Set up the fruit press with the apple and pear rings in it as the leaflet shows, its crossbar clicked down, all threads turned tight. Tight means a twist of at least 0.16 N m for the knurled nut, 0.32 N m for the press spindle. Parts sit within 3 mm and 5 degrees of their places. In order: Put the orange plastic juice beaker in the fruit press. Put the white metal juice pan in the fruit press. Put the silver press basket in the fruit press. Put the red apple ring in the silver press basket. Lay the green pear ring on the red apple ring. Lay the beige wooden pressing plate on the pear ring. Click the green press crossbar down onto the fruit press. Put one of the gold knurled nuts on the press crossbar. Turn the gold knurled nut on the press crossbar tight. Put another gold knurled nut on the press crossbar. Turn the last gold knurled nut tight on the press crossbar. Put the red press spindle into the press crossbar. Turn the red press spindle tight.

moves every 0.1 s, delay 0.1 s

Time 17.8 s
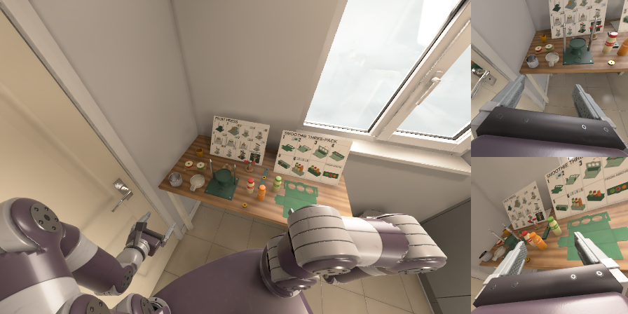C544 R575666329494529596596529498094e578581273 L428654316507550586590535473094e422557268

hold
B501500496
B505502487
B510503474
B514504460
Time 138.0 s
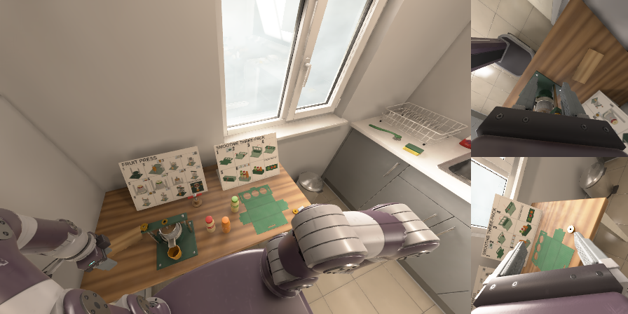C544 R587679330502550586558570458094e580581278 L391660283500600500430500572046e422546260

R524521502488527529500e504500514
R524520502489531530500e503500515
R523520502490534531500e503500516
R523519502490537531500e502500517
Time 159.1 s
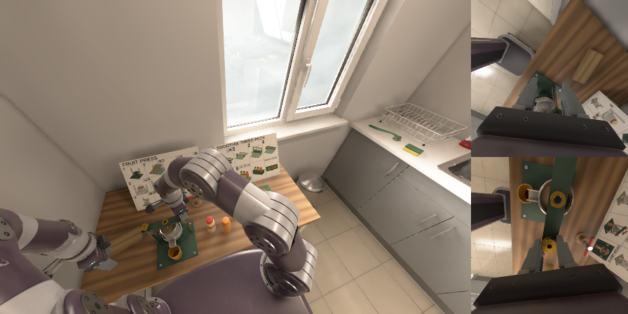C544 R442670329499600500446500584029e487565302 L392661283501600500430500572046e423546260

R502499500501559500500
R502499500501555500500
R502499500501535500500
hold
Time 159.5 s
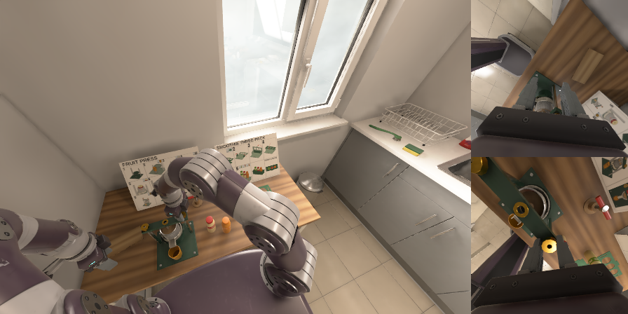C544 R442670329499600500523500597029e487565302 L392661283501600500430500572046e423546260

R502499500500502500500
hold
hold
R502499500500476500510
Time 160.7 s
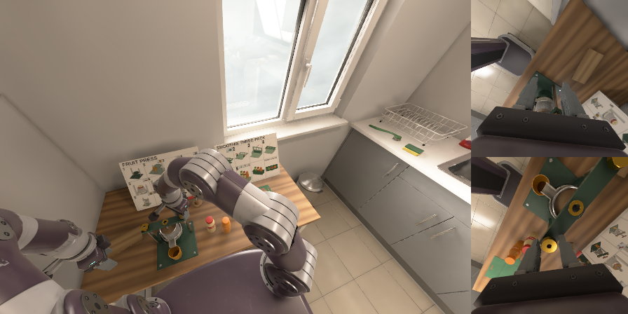C544 R442670329500600499406500535037e486565302 L392661283501600500430500572046e423546260

R502500500500441500500
R501499499500442500500
R501499499499442500500
R501499499499441500500
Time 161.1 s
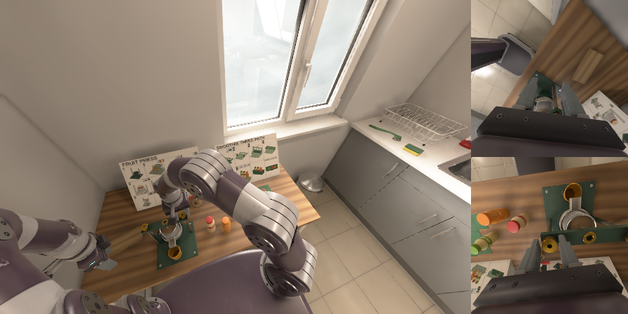C544 R442670329500600500412500453037e486565302 L392661283501600500430500572046e423546260

R502499500500441501500
R502499500500441501500
R502499499499442500500
R501499499499442500500
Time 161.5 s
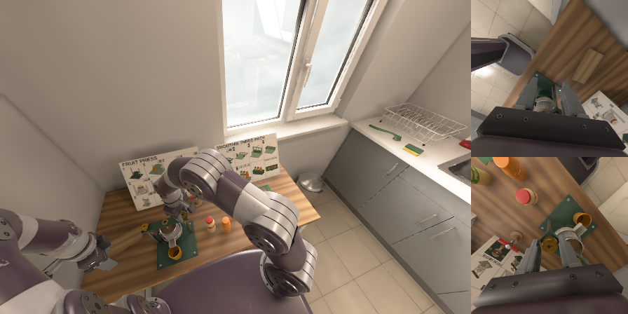C544 R442670329500600500478500403037e486565302 L392661283501600500430500572046e423546260

R501499500500441500500
R501499500500441501500
R501499499499442501500
R502499499499442500500
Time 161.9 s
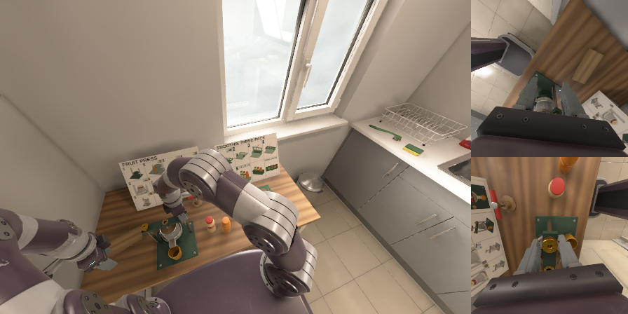C544 R442670329500600500559500419037e486565302 L392661283501600500430500572046e423546260

R502499499500441500500
R501499500500441501500
R501499500500445501500
R502499499500465500500
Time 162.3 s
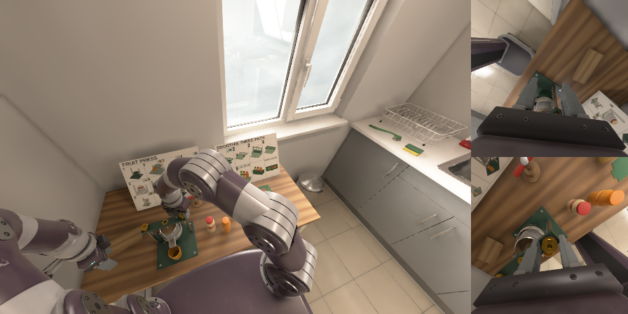C544 R442670329500600500600500490037e486565302 L392661283501600500430500572046e423546260

R502499499500487500500
hold
hold
R501500499500524500485
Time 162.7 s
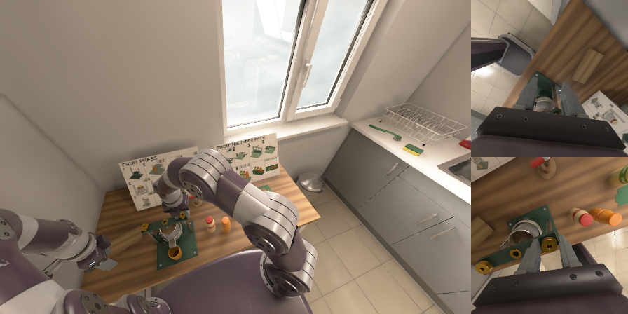C544 R442670329500600501599500511037e486565302 L392661283501600500430500572046e423546260

R501500499500547500500
R502499499501558500500
R502499499501559500500
R502499499500559500493
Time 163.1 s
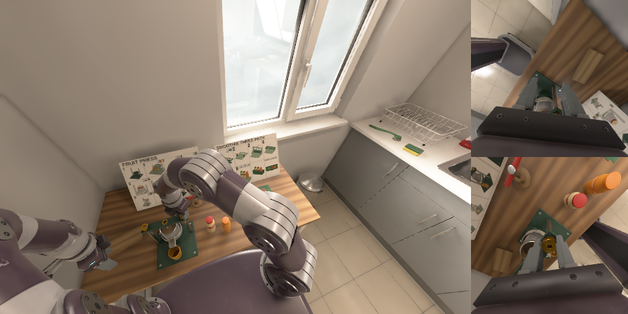C544 R442670329500600501586500449028e486565302 L392661283501600500430500572046e423546260

R502499499500559500504
R501499499500559499500
R501499500500559499500
R501499500501558500500
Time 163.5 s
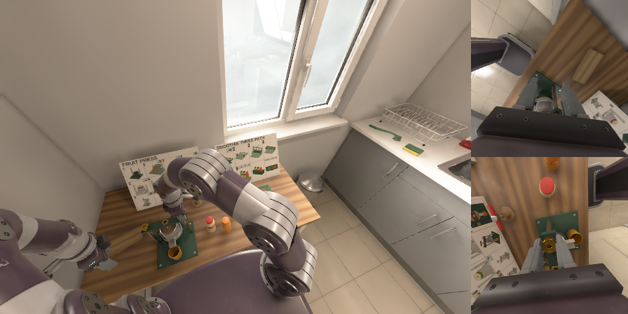C544 R442670329501600500518500402027e486565302 L392661283501600500430500572046e423546259

R501499500501558500500
R501500500501559500500
R501500500501559499500
R501500500501559499500
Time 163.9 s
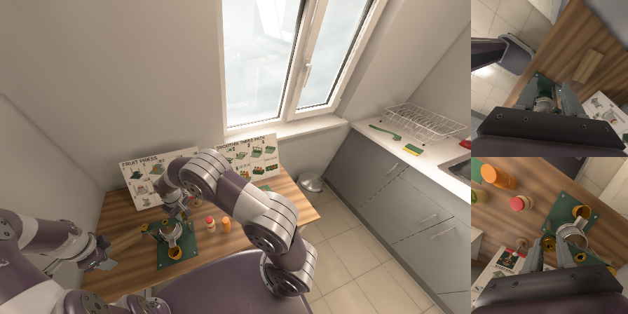C544 R442670329500600500438500421027e486565302 L392661283501600500430500572046e423546260

R501500500501558500500
R501500500501558500500
R501500500501559500500
R502500500501559500500
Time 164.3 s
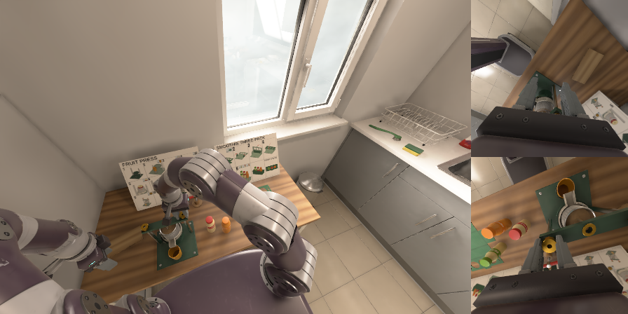C544 R442670329500600499400500494027e486565302 L392661283501600500430500572046e423546260

R502500500501559499500
R502500500501558499500
R502500500501558499500
R502500500501559500500
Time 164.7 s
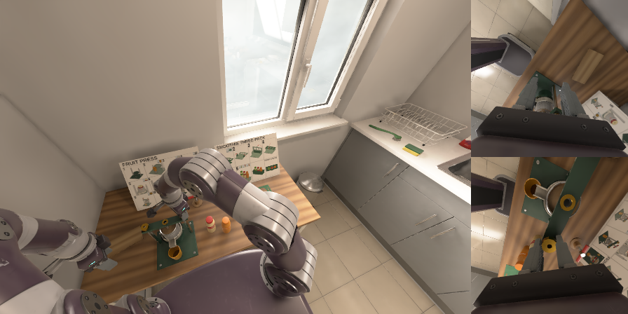C544 R442670329500600499430500571027e486565302 L392661283501600500430500572046e423546260

R502500500501559499500
R502500500501559499500
R502500500501555499500
R502500500501535500500
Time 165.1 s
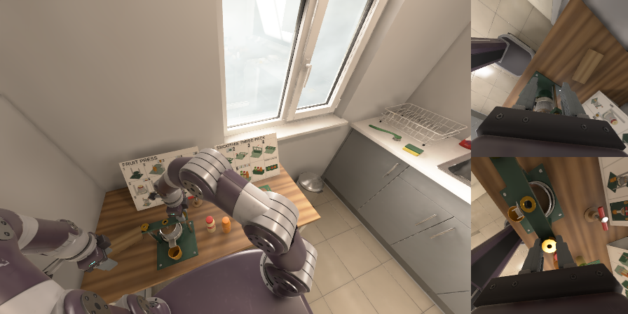C544 R442670329500600500507500600027e486565302 L392661283501600500430500572046e423546260

R502499500501513500500
hold
hold
R502499500500476500510
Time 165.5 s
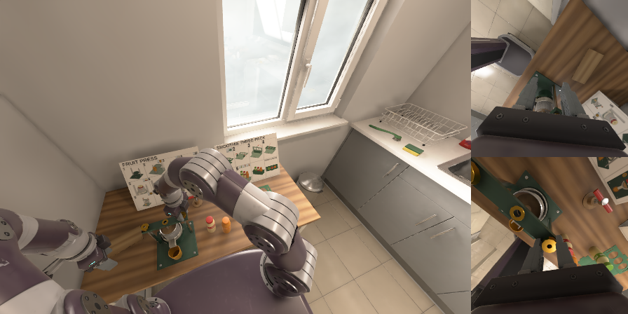C544 R442670329499600500528500596027e487565302 L392661283501600500430500572046e423546260

R502499500500453500500
R501499500500442500500
R501499499500441500500
R501499499500441500500
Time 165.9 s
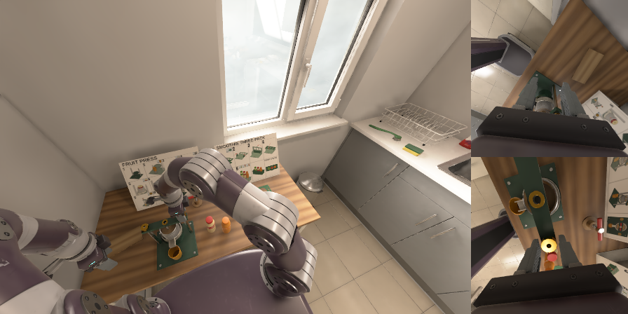C544 R442670329500600500465500594037e486565302 L392661283501600500430500572046e423546259

R501499499499442501500
R501499499499442501500
R502500499499442500500
R502500499500442500500
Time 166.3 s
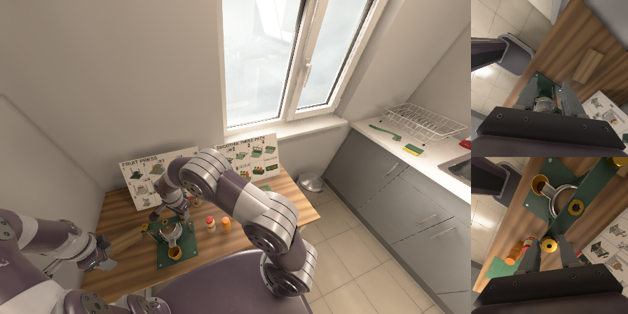C544 R442670329500600500407500536037e486565302 L392661283501600500430500572046e423546260

R501499500499442500500
R501499500499441500500
R502499499499441501500
R502499499499442501500
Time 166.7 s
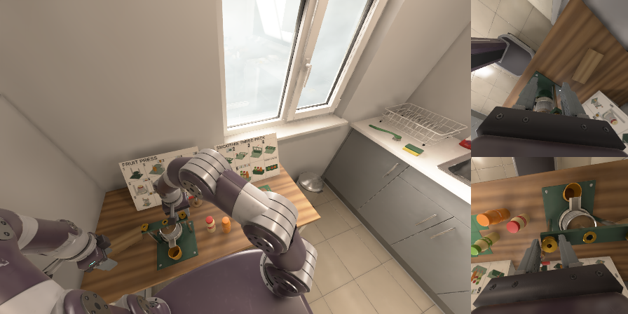C544 R442670329500600499412500453037e486565302 L392661283501600500430500572046e423546260

R502499499500442500500
R501499500500442500500
R501499499500442500500
R501499500499442501500
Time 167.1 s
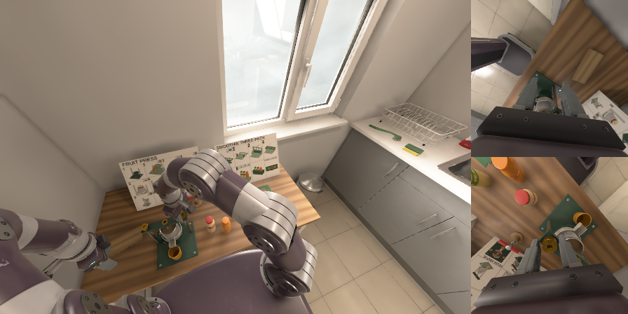C544 R442670329501600500476500403037e486565302 L392661283501600500430500572046e423546260

R502499500499442501500
R502499500500442500500
R501499499500441500500
R501499499500441500500
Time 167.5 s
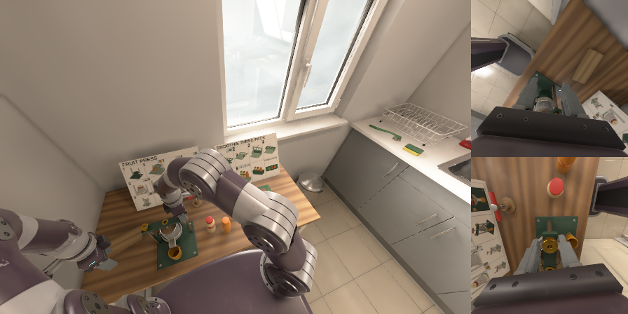C544 R442670329501600500556500417037e486565302 L392661283501600500430500572046e423546259

R501499499499442501500
R502499499499442501500
R502499500500442501500e503503499 Le500499500
R501500500500442500500
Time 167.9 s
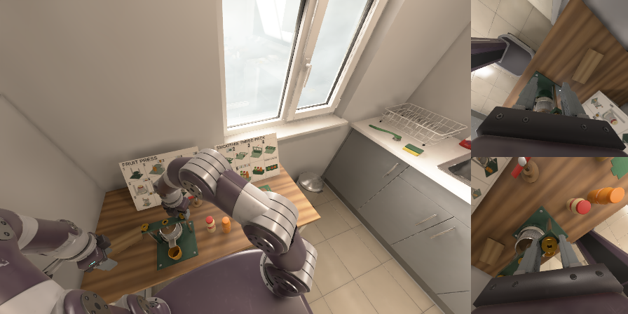C544 R442670329500600500599500488037e486565302 L392661283501600500430500572046e423546260

R501499499500446500500
R501499499500465501500
R501499500500486501500
hold
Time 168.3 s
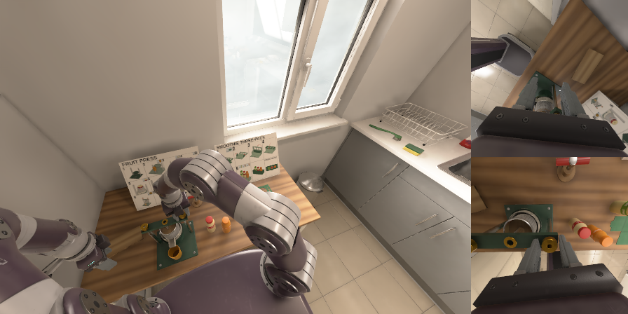C544 R442669329500600501588500548037e487565301 L392660283501600500430500572046e423545260

hold
R502499499500524500485
R502499499500547500500
R502499499500558499500
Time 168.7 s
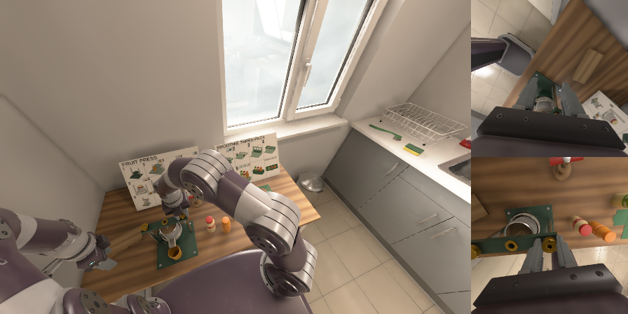C544 R442669329500600500596500529029e487565301 L392660283501600500430500572046e423545260

R502499499501559499500
R502499499501559500492
R501499499501558500500
R501499499500558500500
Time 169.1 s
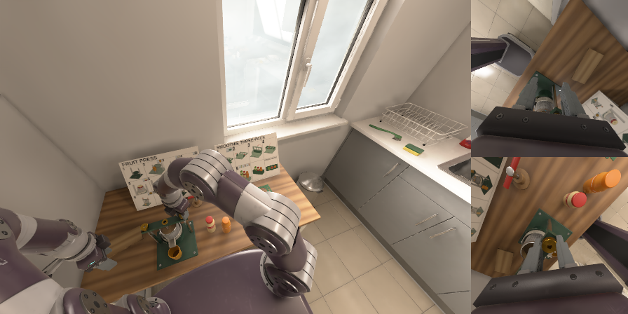C544 R442669329500600501585500447028e487565301 L392660283501600500430500572046e423545260

R501499499500558500500
R501499499500559500500
R501499499500559500500
R501499499501558500500
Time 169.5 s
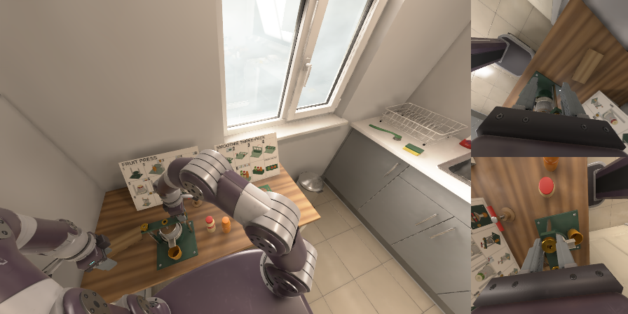C544 R442669329500600500516500401028e486565302 L392660283501600500430500572046e423545260

R501499500501558499500
R501500500500559500500
R501500500501559500500
R502500499501558500504
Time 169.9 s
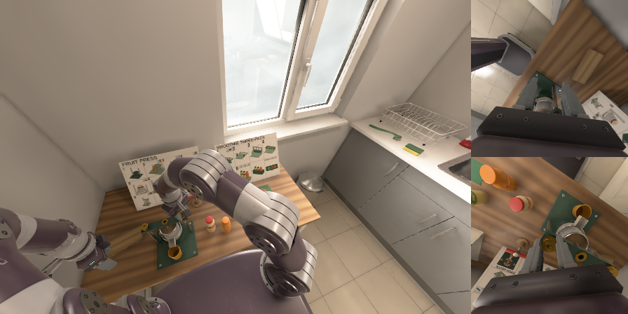C544 R442669329500600500437500422027e486566302 L392660283501600500430500572046e423545260

R502500499501558500500
R502500499501558500500
R502500499500559500500
R502500499500559499500
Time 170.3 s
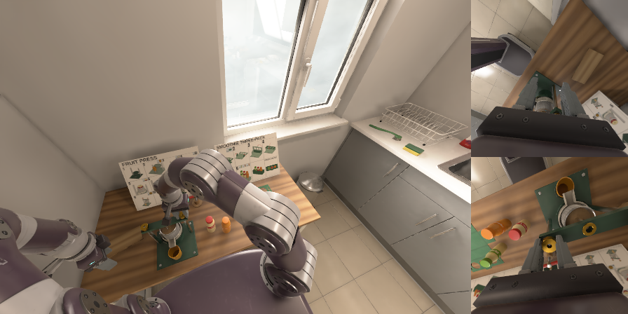C544 R442670329500600500400500495027e487565302 L392660283501600500430500572046e423545260

R501500499501558499500
R501500499501558499500
R501500499500558500500
R501500499500559500500
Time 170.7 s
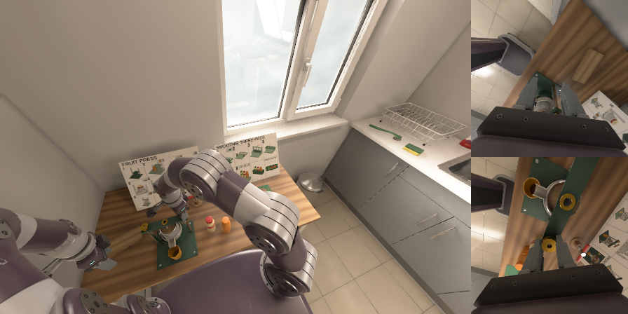C544 R442670329500600500430500572027e486565302 L392660283501600500430500572046e423545260

R501500499501559500500
R501500500501558500500
R501500500501554500500
R501500500501535500500
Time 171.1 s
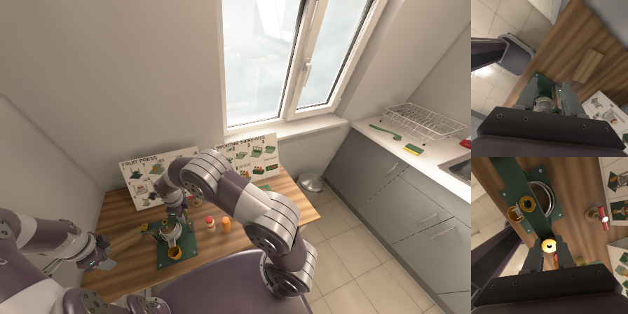C544 R442670329499600500507500600027e486565302 L392660283501600500430500572046e423545260

hold
R501499500500502500500
hold
hold
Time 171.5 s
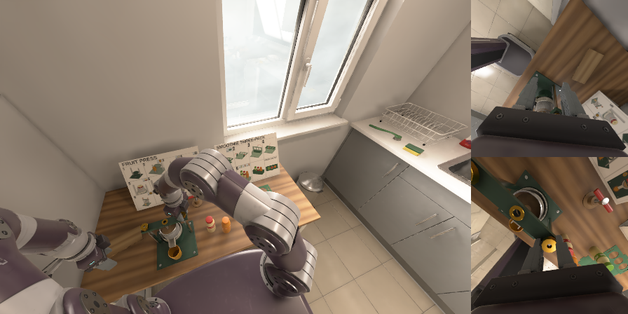C544 R442670329499600500528500596027e487565302 L392660283501600500430500572046e423545260

R501499500500476500510
R501499500500453500500
R501500499500442500500
R502500499500442500500
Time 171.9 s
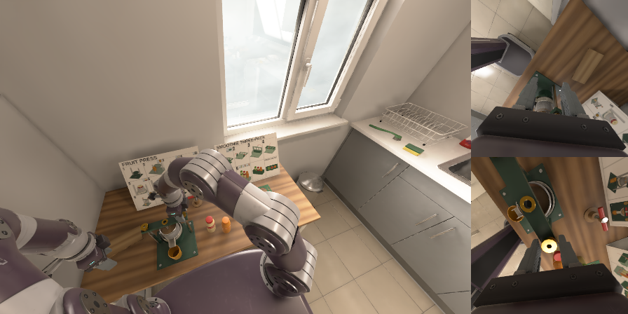C544 R442670329500600500486500599037e487565302 L392660283501600500430500572046e423545260

R502499499499442500500
R502498499499442501500
R501499500499442501500
R501499500499442500500
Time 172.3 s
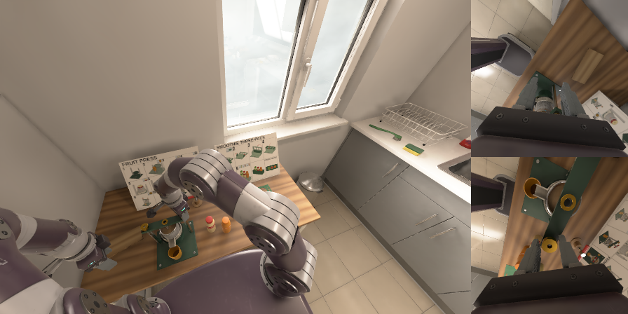C544 R442670329500600500416500555037e487565302 L392660283501600500430500572046e423545260

R501499500500441500500
R501499499500441501500
R502499499499442501500
R502499499499442500500
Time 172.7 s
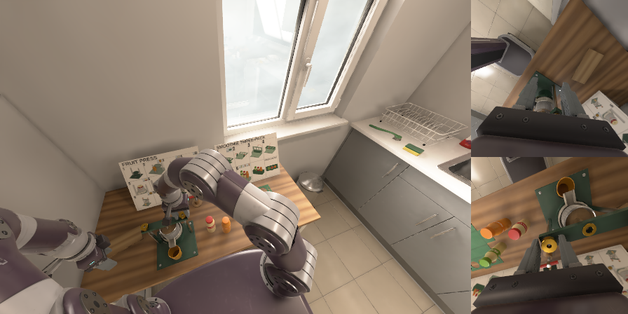C544 R442670329500600500404500473037e487565302 L392660283501600500430500572046e423545260

R502499500500442500500
R501500500500442500500
R501499499499442500500
R501499499499441500500
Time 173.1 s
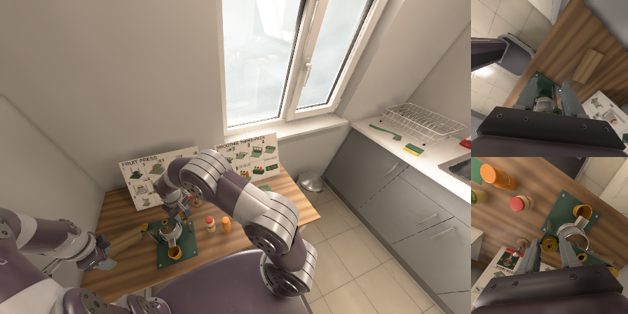C544 R442670329501600500456500410037e486565302 L392660283501600500430500572046e423545260

R501499500500442501500
R502499500500442501500
R502499499499442500500
R501499499499442500500
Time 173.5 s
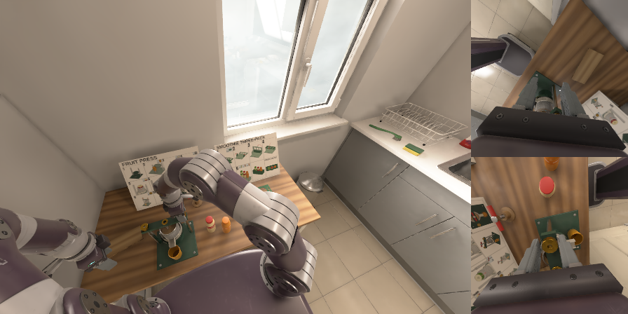C544 R442670329500600500538500407037e486565302 L392660283501600500430500572046e423545260

R501499500500442501500
R501499500500441501500
R502499499500441500500
R502499499500442500500
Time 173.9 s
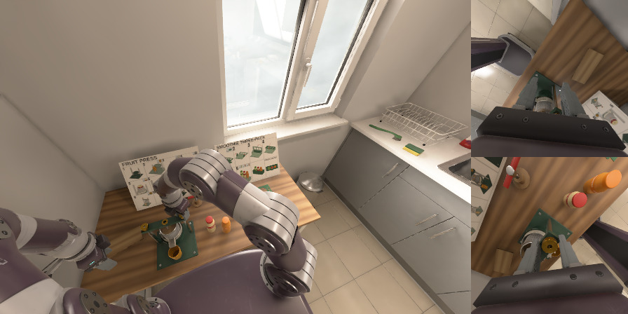C544 R442670329500600500594500467037e486565302 L392660283501600500430500572046e423545260

R501499499499442501500
R501499500499446501500
R501499500500465500500
R501499499500486500500
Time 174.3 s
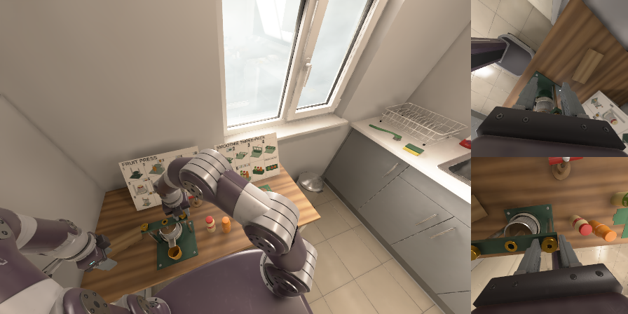C544 R442670329500600500590500544037e486565302 L392660283501600500430500572046e423545260

hold
hold
R502499500500523500485
R502499500501545500500
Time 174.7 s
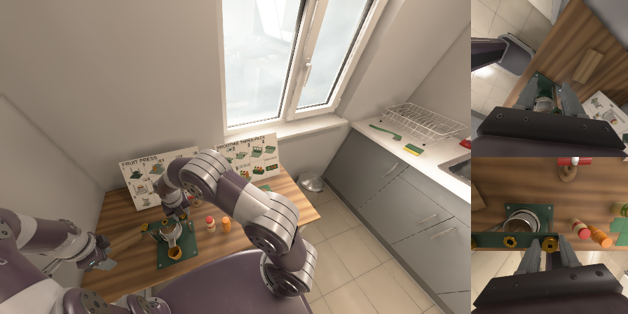C544 R442670329500600500589500546037e486565302 L392660283501600500430500572046e423545260

R502500500501555500500
R502500500501556500500
R502500500500556500492
R502500500500556499500
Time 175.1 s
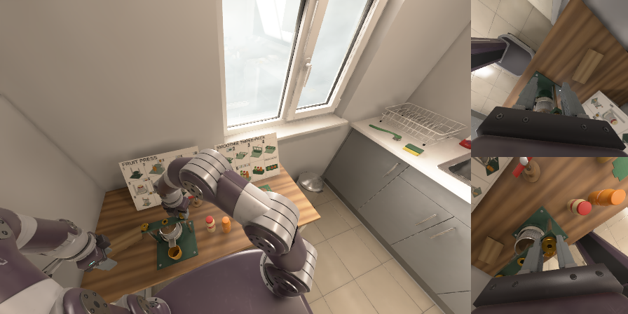C544 R442670329500600500595500470028e486565302 L392660283501600500430500572046e423545260

R502500500501556499500
R501500499501555499500
R501500499500555500500
R501500499500556500500
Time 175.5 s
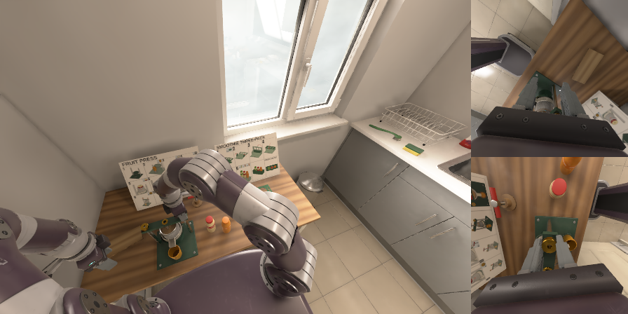C544 R442670329501600500544500410028e486565302 L392660283501600500430500572046e423545260

R501500499501556500500
R501500500501555500500
R501500500500555500500
R501499500500556500504
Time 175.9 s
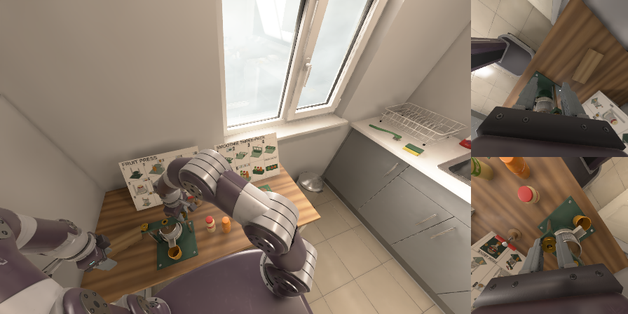C544 R442670329500600500466500406027e486565302 L392660283501600500430500572046e423545260

R501500500501556500500
R501500500501556500500
R501500500501555500500
R501500500501555499500
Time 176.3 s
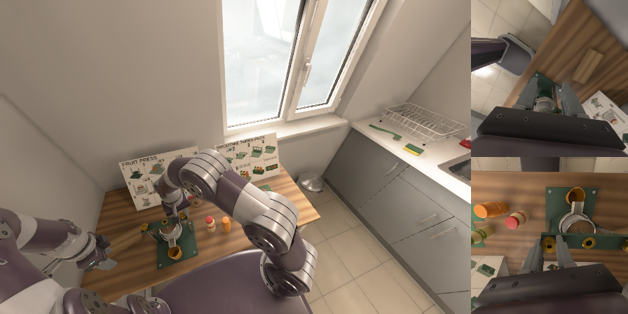C544 R442670329500600499408500460027e486565302 L392660283501600500430500572046e423545260

R501500500501555499500
R502499500501552500500
R502499500501534500500
hold
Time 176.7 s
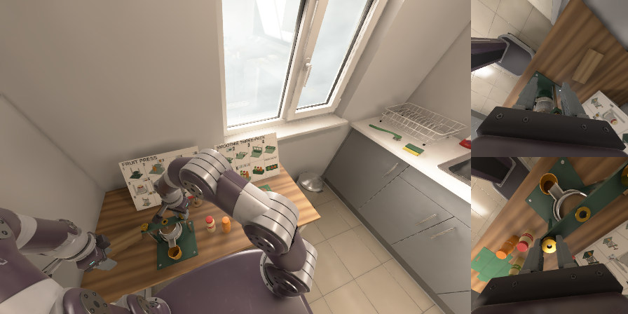C544 R442670329500600499406500533027e486565302 L392660283501600500430500572046e423545260

hold
hold
R502499500500478500510
R502499500500456500500
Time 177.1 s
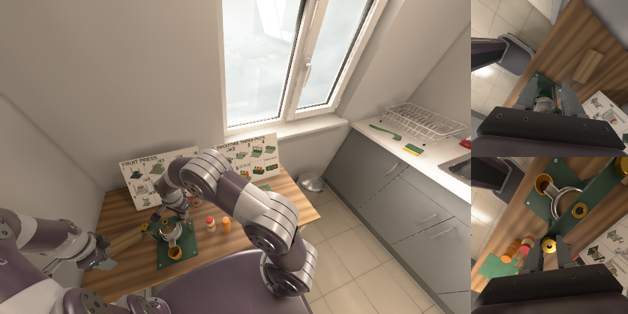C544 R442670329500600499406500535027e486565302 L392660283501600500430500572046e423545260

R501499500500446500500
R501499499500446500500
R501500499499446500500
R501500499499446500500
